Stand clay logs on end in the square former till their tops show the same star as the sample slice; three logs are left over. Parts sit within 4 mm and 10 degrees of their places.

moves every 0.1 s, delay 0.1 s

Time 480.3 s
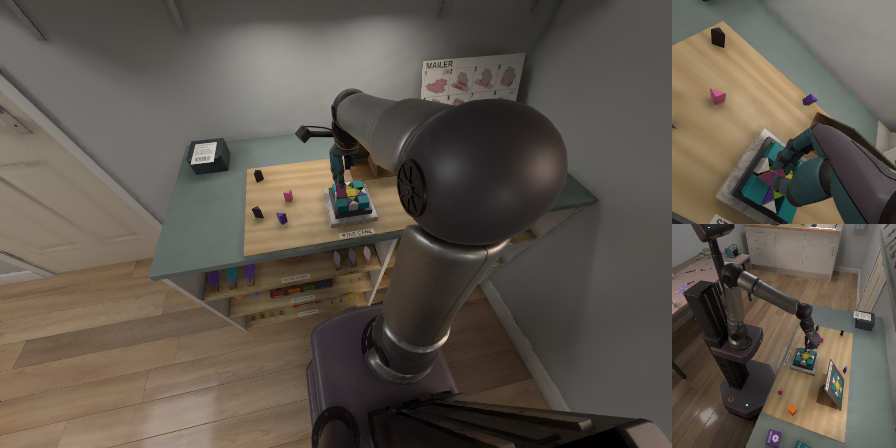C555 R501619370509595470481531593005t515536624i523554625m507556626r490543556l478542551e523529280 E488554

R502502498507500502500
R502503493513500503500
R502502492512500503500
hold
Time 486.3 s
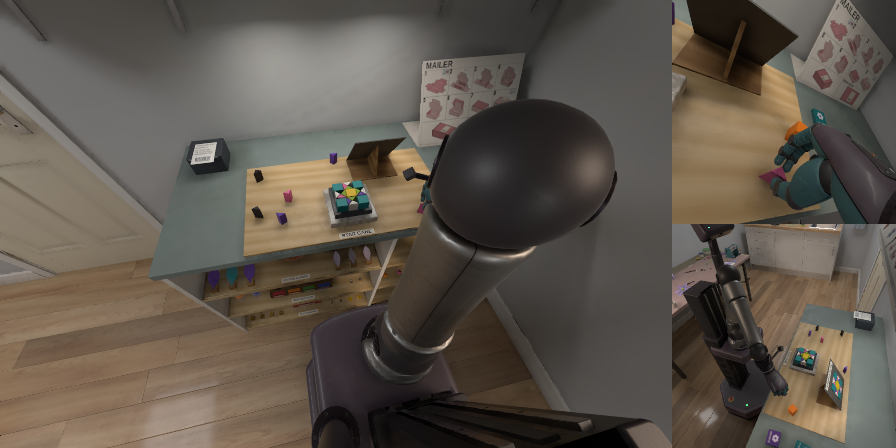C555 R568635365500600499527501596012t515533624i523561625m507558626r490540566l479539559e529529278 E488554

Rt500504500i500496500m500494500
Rt500499500i500496500m500499499
Rt500499500i500496500m500500499
R500498500i500496500
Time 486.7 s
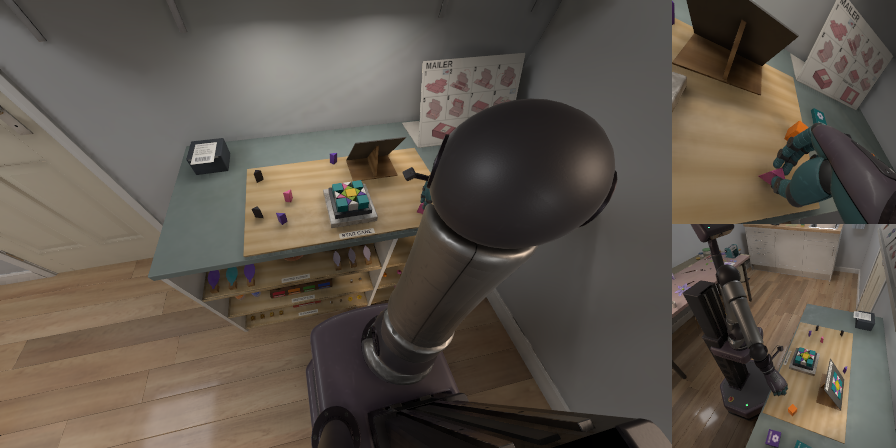C555 R568635365500600500527501596008t515533625i524556625m507557625r490540566l479539559e529529278 E488554

R500491500500499500500i500496500
R499480500500496500500t501505498i500499499m500498499
R493466499499485500500t501511497i499498498m499496498r500500498l500500498
R485456499497473500500t501510498i499498499r500500497
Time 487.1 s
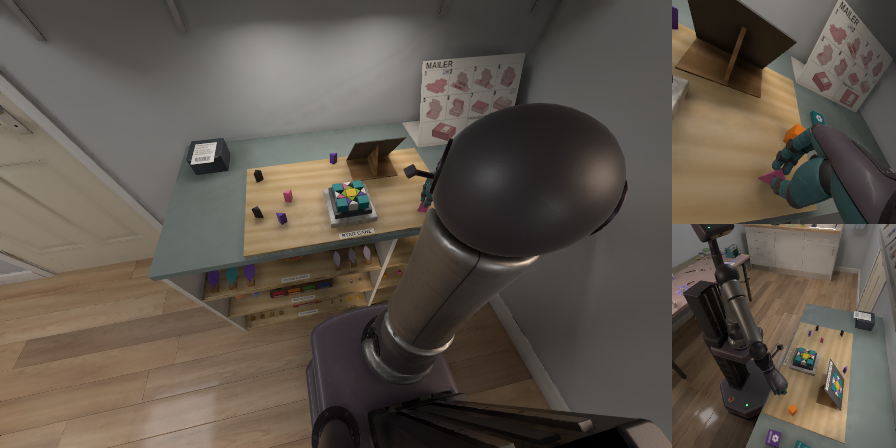C555 R567630365500600499522501598006t515535624i524555625m506556625r490540565l479539559e529528275 E488554

R476457499495464500500t501509498i499496499r500500497l501500497
R468464499494459500500t501509497i499494498m500495498r500500497
R463475499493457499500t501511496i498493497r500500497l501500498
R460482499494457499500t501512496i498492497m500494497r500500497l500500498
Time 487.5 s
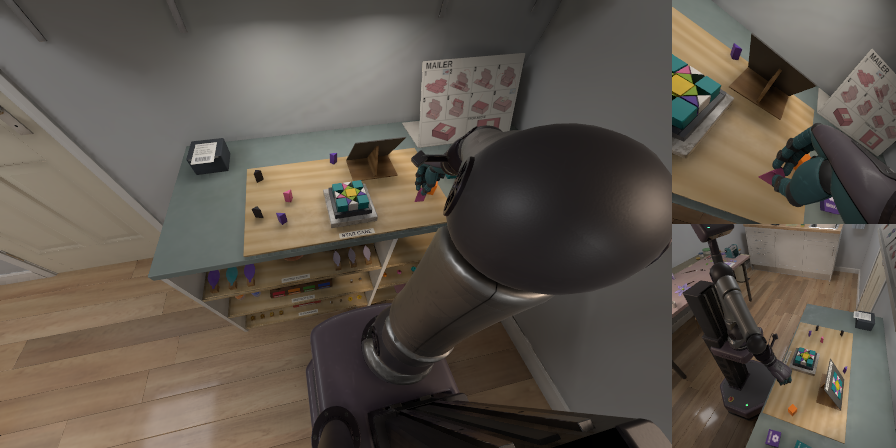C555 R558618365502600493479507598004t515536624i524555625m506555625r490540561l479539556e530528271 E488554

R460488499494457498500t501514495m500493497r500500497l500500498
R460492498494457498500t501515495l500500498
R460496498495457497500r500501497l500501498
R460498498495457497500i498492497l500501498e492502521
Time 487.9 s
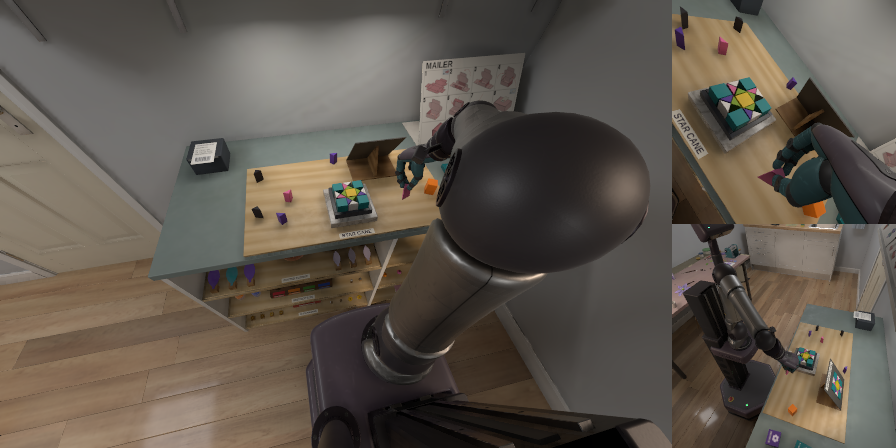C555 R545615364510599489436514576004t515536624i523555625m507555625r491540558l479540553e529528275 E488554

R459499498496457496500
R458499497496457495500r499501499l500501499
R457500497497457495500
R455500496498457495500t501509497i499494498m499495498r499501499l500501499
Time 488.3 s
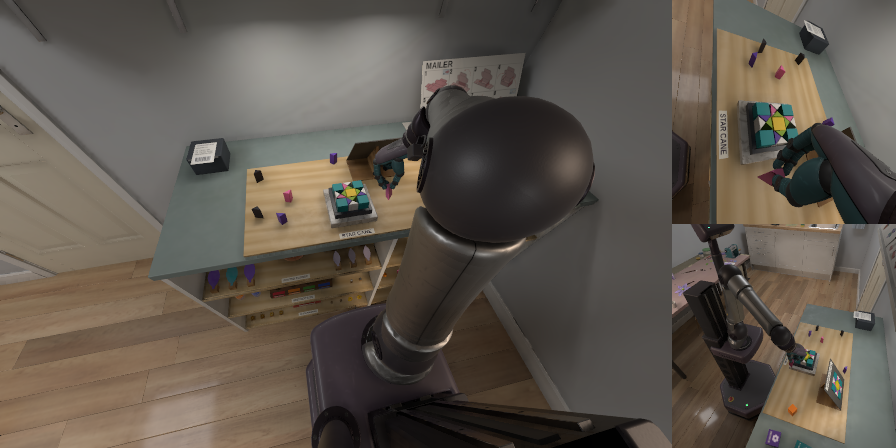C555 R532614364520598493409522535004t515536624i523555625m507555625r490541557l478541551e526529281 E488554

R451501496498458495500r500502499
R449501495499460495500
R455503496500468496500
R466505496500477497500
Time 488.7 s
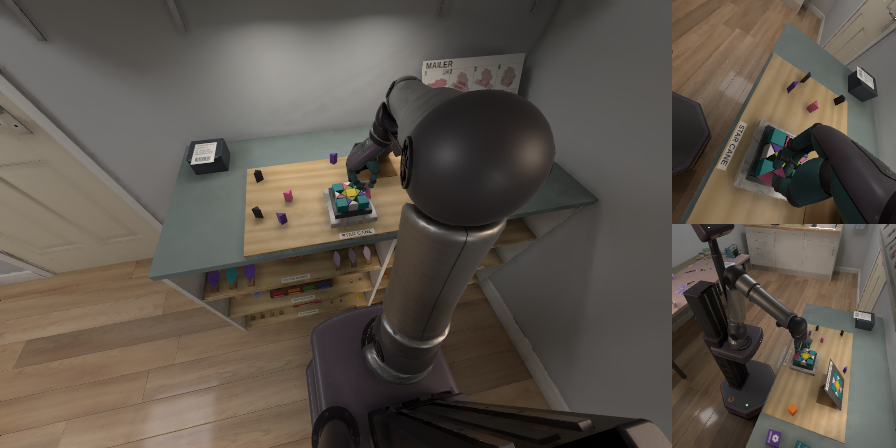C555 R516615363527596502404528492004t515536624i523555625m506555625r490543556l478542551e524530284 E488554

R480504497500487498500t500510497
hold
R498501499
hold
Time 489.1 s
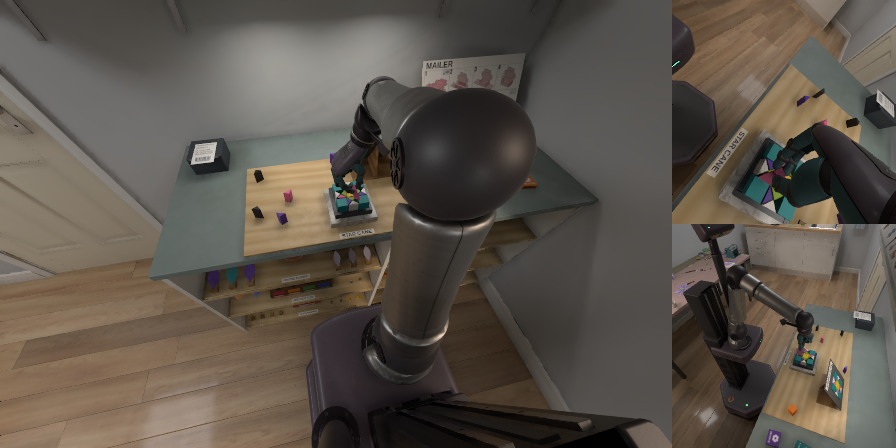C555 R511616363529596506406529481004t515536624i523555625m506555625r490543556l478542551e523530286 E488554

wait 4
R502499499
hold
hold
hold
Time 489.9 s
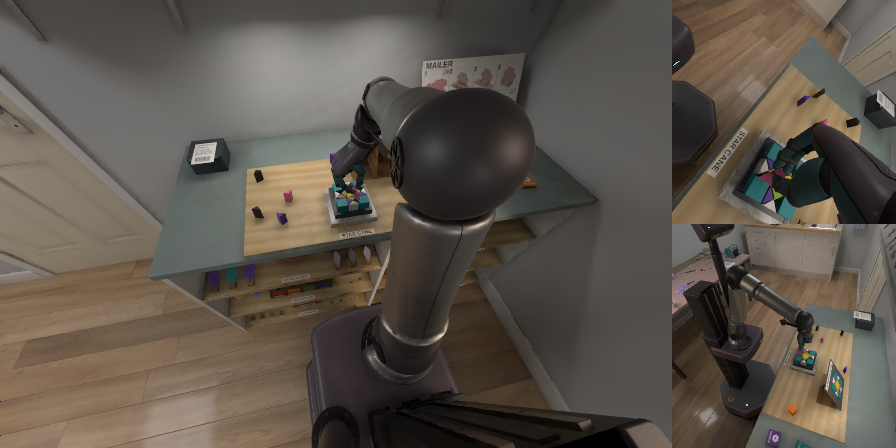C555 R511616363529596506406529481004t515536624i523555625m506555625r490543556l478542551e523530286 E488554

R500503499501502499500
R499506499501504498500
R499508499
R500507499
R499504499
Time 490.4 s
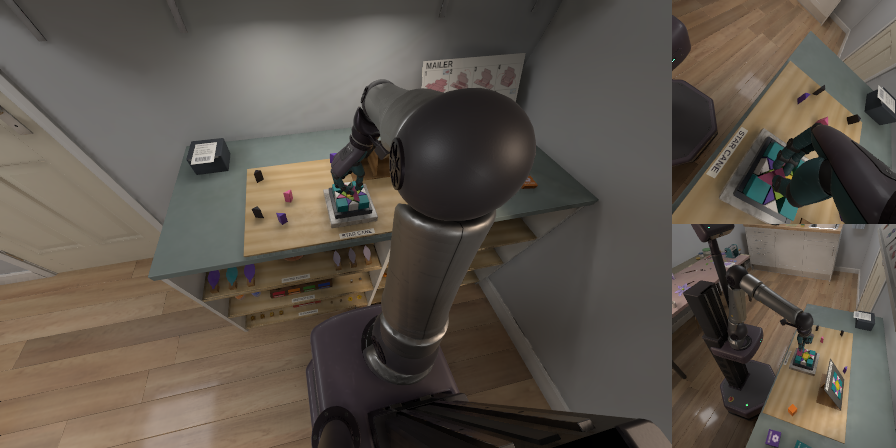C555 R511618363530595505406531484004t515536624i523555625m506555625r490543556l478542551e523530286 E488554

R497502498500500501500
R501502499499500507500
R505503500498500513500
R507503501498500512500
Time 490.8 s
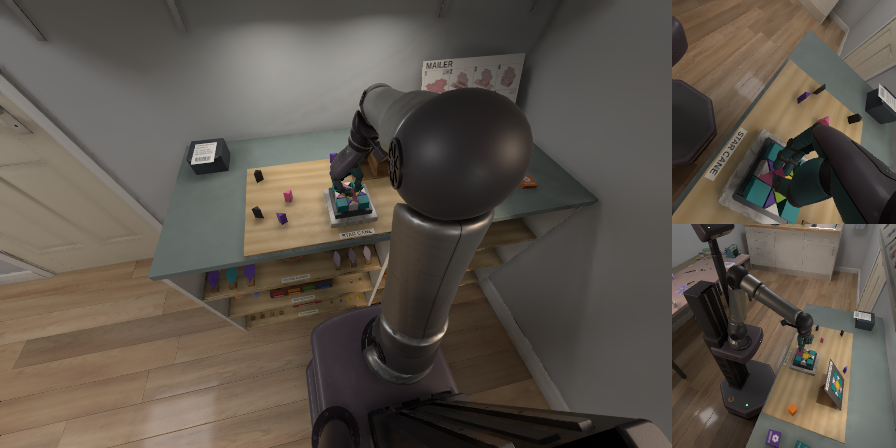C555 R510619362527596505405527484004t515536624i523555625m506555625r490543556l478542551e523531287 E488554

R505501500
hold
hold
hold
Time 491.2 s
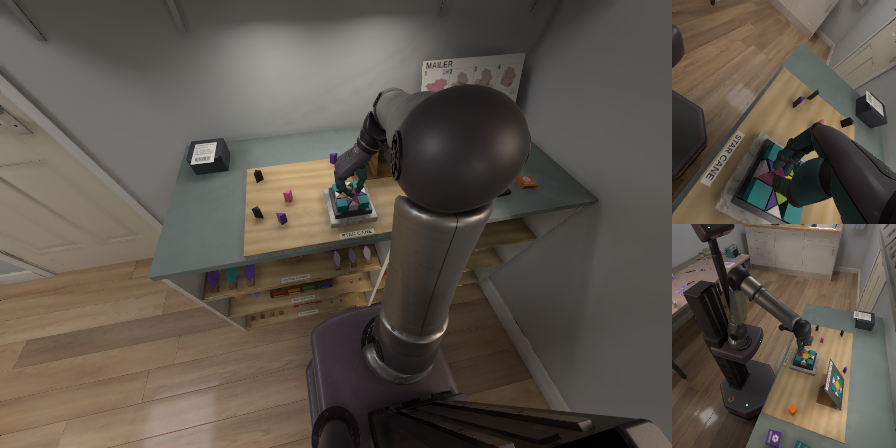C555 R511620363519598503403519484004t515536624i523555625m506555625r490543556l478542551e523531288 E488554

R505506500498500507500
R509512501497500513500
R511516502497501515500
R509515501498501512500
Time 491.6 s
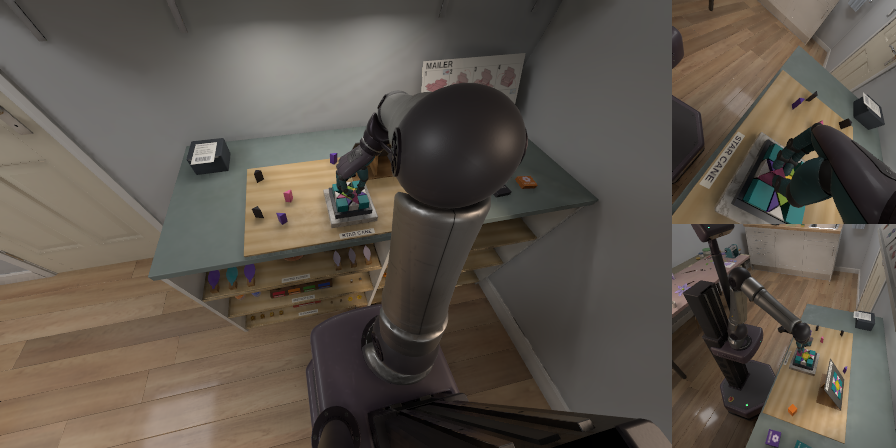C555 R512623363511599501402511483004t515536624i523555625m506555625r490543556l478542551e524532292 E488554

R506511500499500508500
R503507499
hold
R501501499500500501500
